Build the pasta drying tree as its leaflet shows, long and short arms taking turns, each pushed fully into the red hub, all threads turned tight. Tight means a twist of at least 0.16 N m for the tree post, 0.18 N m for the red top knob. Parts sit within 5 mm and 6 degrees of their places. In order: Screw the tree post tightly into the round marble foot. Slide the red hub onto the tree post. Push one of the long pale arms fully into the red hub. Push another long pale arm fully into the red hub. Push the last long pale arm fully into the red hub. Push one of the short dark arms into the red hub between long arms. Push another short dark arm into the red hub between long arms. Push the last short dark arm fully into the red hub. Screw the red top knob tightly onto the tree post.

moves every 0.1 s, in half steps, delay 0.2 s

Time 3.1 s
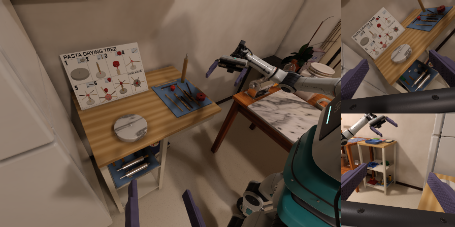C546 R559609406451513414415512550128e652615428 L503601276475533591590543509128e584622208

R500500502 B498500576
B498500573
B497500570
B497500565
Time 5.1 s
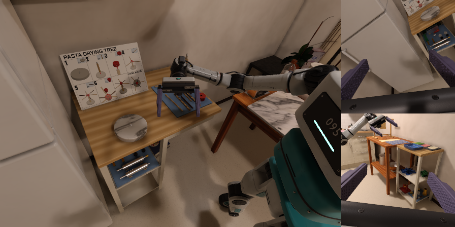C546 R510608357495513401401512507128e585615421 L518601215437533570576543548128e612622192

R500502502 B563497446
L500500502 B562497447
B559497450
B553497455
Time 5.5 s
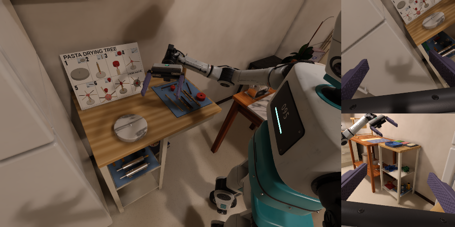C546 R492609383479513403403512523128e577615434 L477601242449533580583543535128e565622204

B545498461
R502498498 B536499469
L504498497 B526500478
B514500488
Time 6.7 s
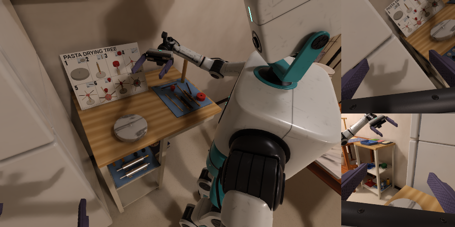C546 R479609412463513408408512538128e572615447 L441601275463533587588543521128e527622221

R515522513515502495500
R523532522523502494500
R528540531529502491500
R535538544535504489500
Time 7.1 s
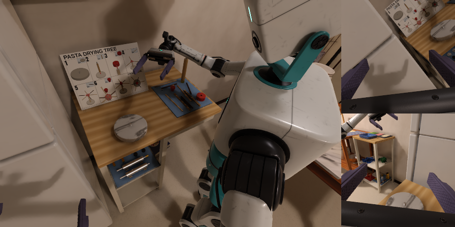C546 R482613415463524410409511540128e575614449 L441601275463533587588543521128e527622221

R541536555537504489500
R544532561536502487500
R544528563534502487497
R545524567535504489500
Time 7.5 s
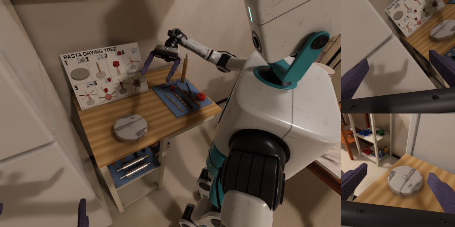C546 R491621426464550421411507545128e583608455 L441601275463533587588543521128e527622221

R548524568537504489495
R548522568536502487500
R546518571536502487497
R549516574536504487500
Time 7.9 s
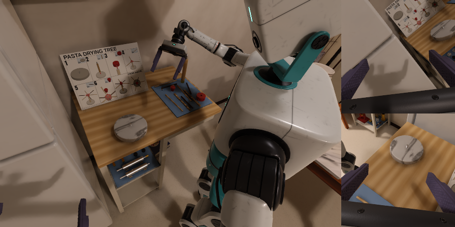C546 R501626441467572439413502549123e590601459 L441601275463533587588543521128e527622221

R551512576537504489496
R551510578535502489500
R551506578534502487496
R552504580536504487500
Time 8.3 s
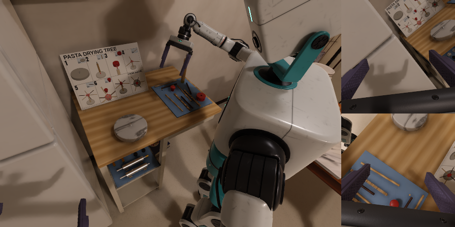C546 R512629458473588462414495551116e597595462 L441601275463533587588543521128e527622221

R552502582536504487496
R554498583536504487500
R552494584535504489495
R550486582533504490500
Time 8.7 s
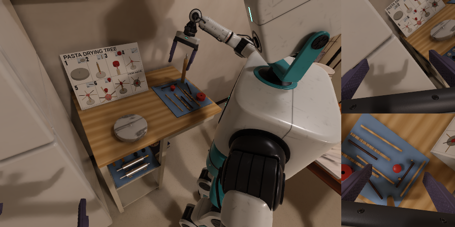C546 R523629477481598489415489551108e604589463 L441601275463533587588543521128e527622221

R549480574531502490500
R540480562525502491500
R532480549519502492497
R522484532513502495500
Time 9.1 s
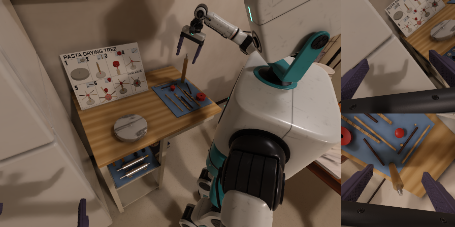C546 R534626493487599511415483550103e609586463 L441601275463533587588543521128e527622221

R514490520508502499500
R506496509504500499500
hold
hold
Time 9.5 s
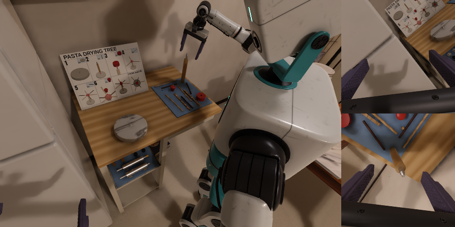C546 R537623498490598518415482549100e610584463 L441601275463533587588543521128e527622221

R496518503495500497489
R495536507489500494469
R494552511484500491500
R492562512482500489460
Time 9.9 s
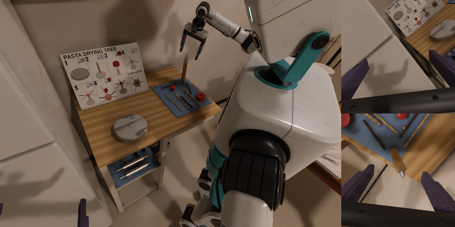C546 R537627499492599514414486550100e608586463 L441601275463533587588543521128e527622221

R492564510484500491465
R495560507488500492479
R499550504493500495500
R498540502498500498497
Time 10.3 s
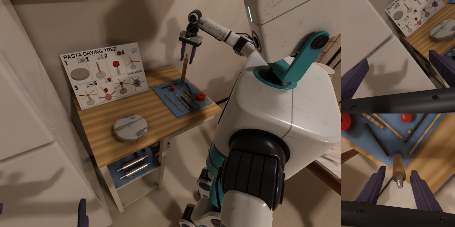C546 R535641501499600501414499551045e599590463 L441601275463533587588543521128e527622221

R500526502
R498516500
hold
R500502500
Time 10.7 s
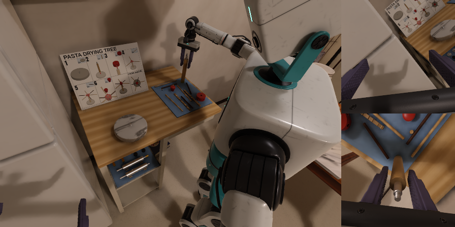C546 R535647501500600500414500551042e598591462 L441601275463533587588543521128e527622221

hold
R500500500500500500460
R500500500500500500460
R500500500500500500460
hold
R500500500500500500473
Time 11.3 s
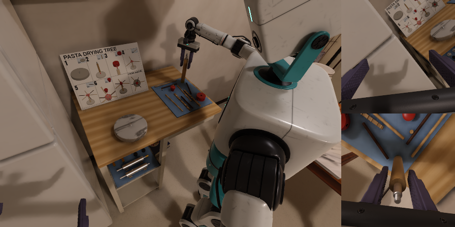C546 R535648501500600500414500551037e598592462 L441601275463533587588543521128e527622221

hold
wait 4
R500478500
R500454500
R500428498
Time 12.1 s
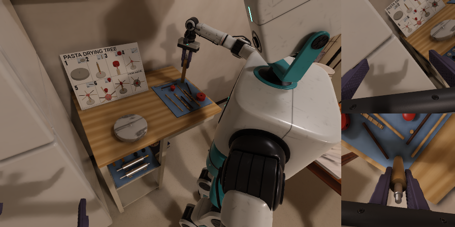C546 R535647501500600500414500551026e598591462 L441601275463533587588543521128e527622221

R497416493500496500500
R481430473500486500500
R466456451500474500500e487472505
R460480440500466500500e491474504
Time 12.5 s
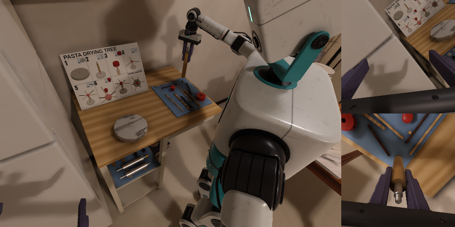C546 R534632500500600500413500549026e595586463 L441601275463533587588543521128e527622221

R458492437498464500500e488486500
R455500433498464500500e480490500
R454502431498464500500
R454500431498464500500
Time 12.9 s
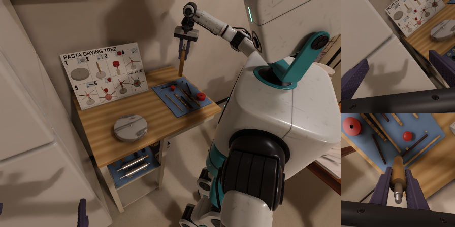C546 R525628487500600500403500525026e593582463 L441601275463533587588543521128e527622221

R457500433500464500500e471492497
R455500435500464500500e467490496
R455498433498464500500e466494494
R455500433498464500500e462490493
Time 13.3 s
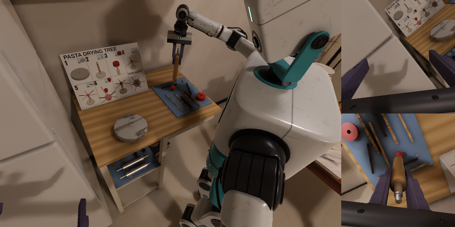C546 R515628472500600501400500497026e586581463 L441601275463533587588543521128e527622221

R455500433500464500500e460486491
R457500433500464500500
R455500435500466500500
R455500433498464500500
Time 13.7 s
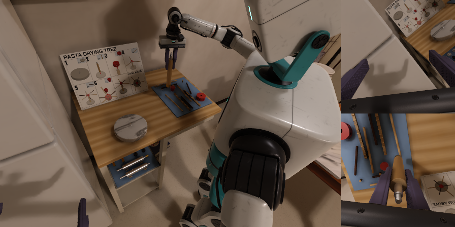C546 R505628457501600500405501469026e576579461 L441601275463533587588543521128e527622221

R455500433498464502500e456486484
R457500435500464502500e456482482
R457500435500464500500e451490477
R455500433500464500500
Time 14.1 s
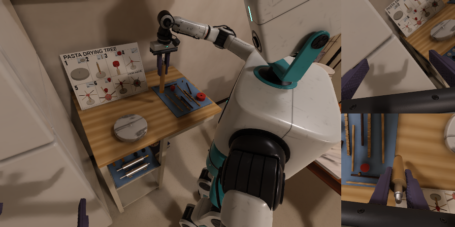C546 R495628442500600500417500444026e566577456 L441601275463533587588543521128e528622221

R455500433500464500500
R455500435500466502500
R455500435500466502500
R457500435500464500500
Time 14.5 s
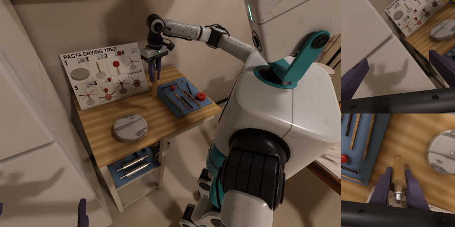C546 R486629427501600500436501423026e554577449 L441601275463533587588543521128e528622221

R455500433500464500500
R455500433498464502500
R455500433498464502500
R455500435500464500500
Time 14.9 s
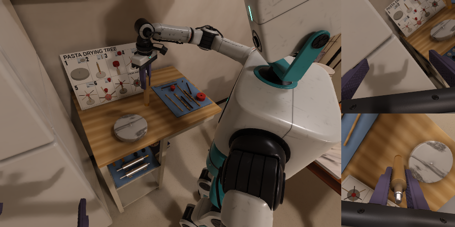C546 R476629412500600500459500409026e542576439 L441601275463533587588543521128e528622221

R457500435500464500500
R460502440500468502500
R464504448500472502500
R472514460500478502500
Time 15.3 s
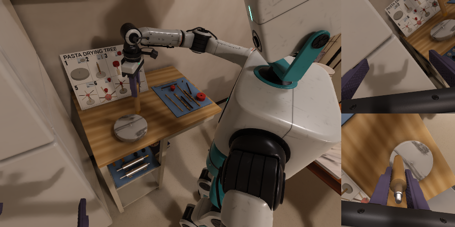C546 R466629398501600500486500401026e533574426 L441601275463533587588543521128e528622221

R480524471500484502500
R491524485
R497516494
R500508500
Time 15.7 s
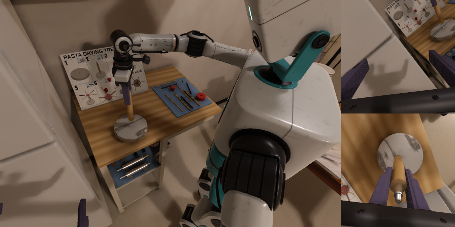C546 R461633389500600500501500400026e529575420 L441601275463533587588543521128e528622221

hold
hold
hold
R500500500
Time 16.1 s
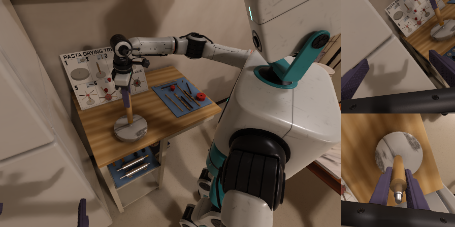C546 R461635389500600500501500400026e529576420 L441601275463533587588543521128e528622221

R500504498
R499506496
R500506498
R500506498
R500508498
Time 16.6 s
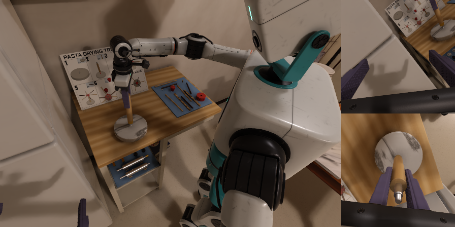C546 R461636389500600500501500400026e529577420 L441601275463533587588543521128e527622221

R500508498
R500506498
R500506498
R500508500
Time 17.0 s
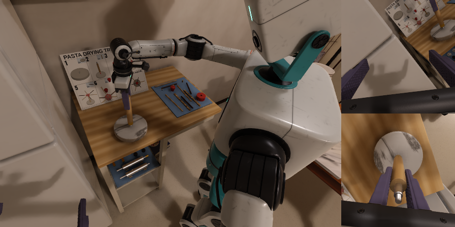C546 R460638389500600500501500400026e529578419 L441601275463533587588543521128e527622221

R500510500
R500498500
hold
hold
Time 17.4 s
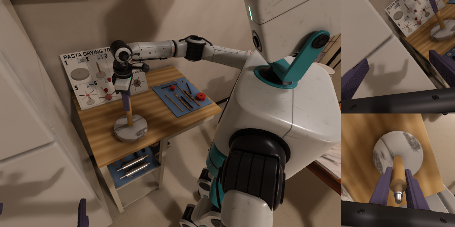C546 R460639389500600500501500400026e529578419 L441601275463533587588543521128e528622221

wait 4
R500502500
R500504500
R500506500
R500506500500500498500
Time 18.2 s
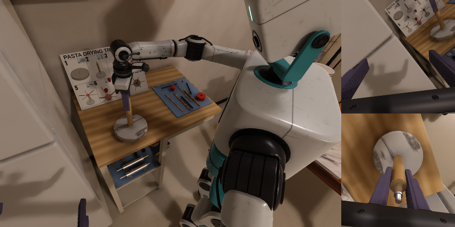C546 R460639389500600500501500400026e529578419 L441601275463533587588543521128e527622221

R500508500
R502508500
R500508500
hold
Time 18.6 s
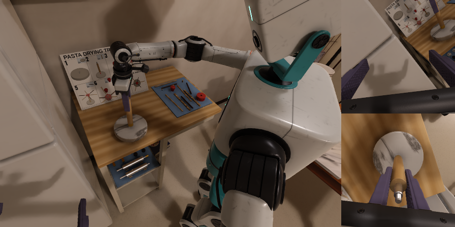C546 R461640389500600500501500400026e529579419 L441601275463533587588543521128e527622221

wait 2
R500508498
R498506500
R500506502
hold
R502508500
hold
R502506500
R502506498
R501508496
R499508496
R498506498
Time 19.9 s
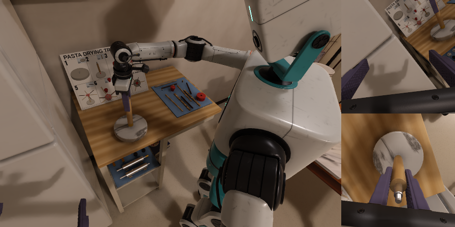C546 R461640389500600500501500400026e529579419 L441601275463533587588543521128e527622221

R497506496
R497508496
R496508499
R496506501
hold
R494506501
R496508503
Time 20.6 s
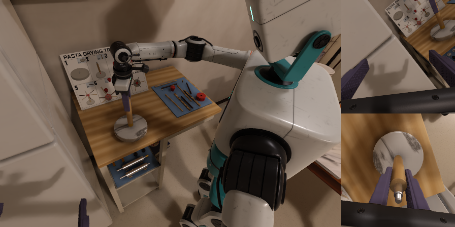C546 R460640389500600500501500400026e529579419 L441601275463533587588543521128e528622221

R497508505
R499506504
R499506504500500500500
R501508506
hold
R503506504
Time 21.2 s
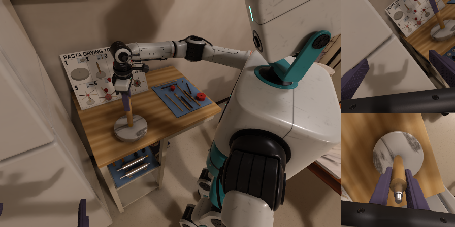C546 R460641389500600500501500400026e529579419 L441601275463533587588543521128e528622221

R505508503
hold
R504508501
R506508499
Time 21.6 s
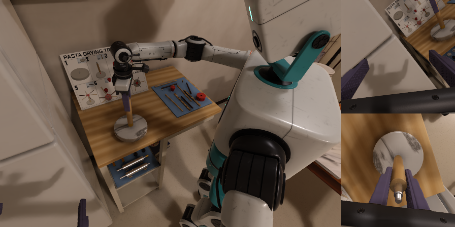C546 R461640389500600500501500400026e529579419 L441601275463533587588543521128e527622221

hold
R506508497
R505508495
R503508493
hold
R500506492
hold
R498508490
R496506491
R495506493
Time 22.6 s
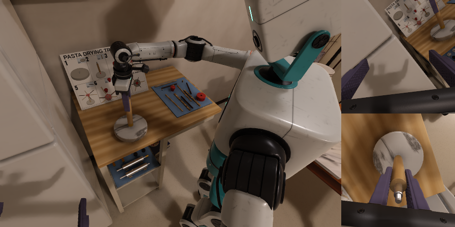C546 R460641389500600500500500400026e529579419 L441601276463533587588543521128e528622221

R493506493
hold
R491508494
R493508497
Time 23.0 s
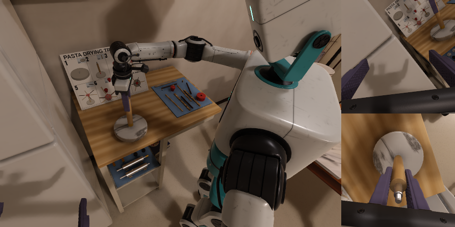C546 R460640389501600500501500400026e528578418 L441601275463533587588543521128e528622221

R498506498
R500506500
R500506500
R502506500
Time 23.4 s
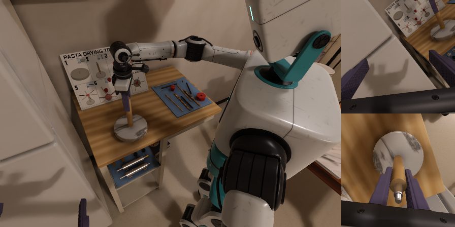C546 R460641389500600500501500400026e529579419 L441601275463533587588543521128e528622221

R504506501
hold
R504508501
hold
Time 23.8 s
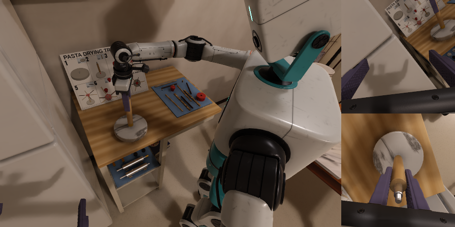C546 R461641389500600500501500400026e529579419 L441601275463533587588543521128e528622221

hold
R505508505
R507508505
hold
R510508508
R512508508
R512508508
R500500500500500500500
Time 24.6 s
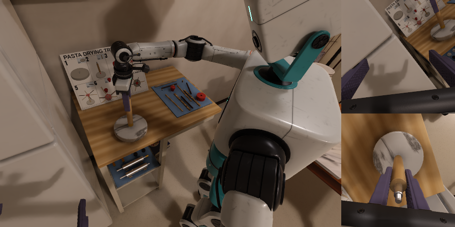C546 R461640389499600500501500400026e530579421 L441601275463533587588543521128e528622221

hold
hold
hold
hold
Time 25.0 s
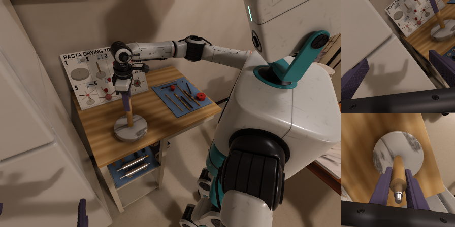C546 R461640389500600500501500400026e529579420 L441601275463533587588543521128e527622221

R502498502500544500500
R502498502500590500500
R502498502500604502500
R502498502500604502500
R502498502500606502500
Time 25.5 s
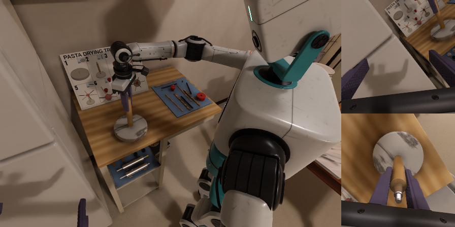C546 R461641389500600500459500409026e529579420 L441601275463533587588543521128e527622221

R502498500500606502500
R502498500500606502500
R500498500500604502500
R500498500500604500500
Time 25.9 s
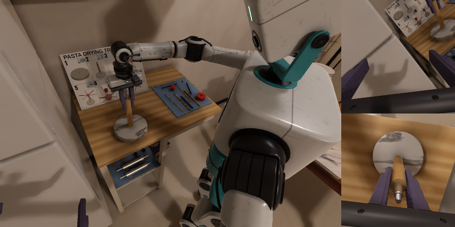C546 R461641389500600500406500466026e529580420 L441601275463533587588543521128e527622221

R500498500500606500500
R500498500502606500500e499512494
R498498500502604500500
R498498500502604500500
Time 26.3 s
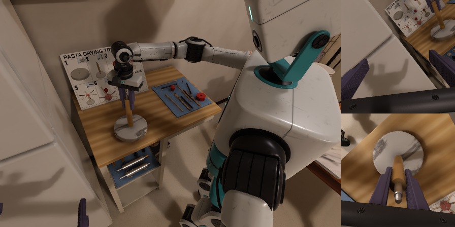C546 R461641389500600500410500544026e529581420 L441601275463533587588543521128e528622221

R498498500502604500500
R496498501502604500500
R496498501500606500500
R496498503500606500500
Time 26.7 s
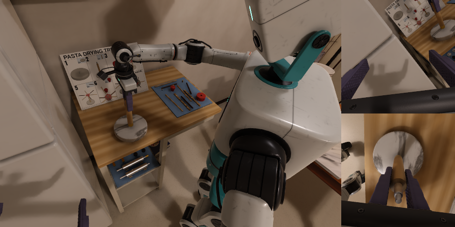C546 R461641389500600500468500595026e529583419 L441601275463533587588543521128e528622221

R496498503500604500500
R496498503500604500500
R496500503500606500500
R497498505500606500500
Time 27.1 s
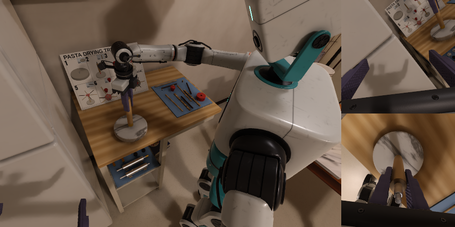C546 R461641389500600500546500589026e529584419 L441601275463533587588543521128e528622221

R497498505500606500500
R497498505500606500500
R499498504500604500500e499514494
R499498506500604500500
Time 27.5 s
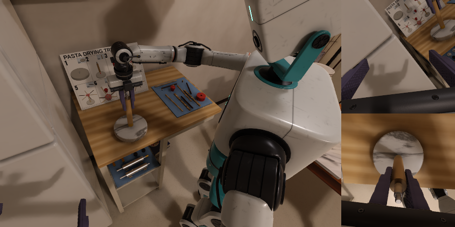C546 R461641388500600500596500528026e529585418 L441601275463533587588543521128e528622221

R499500506500598500514
R499500506500564500500
R501500506498528500500
hold
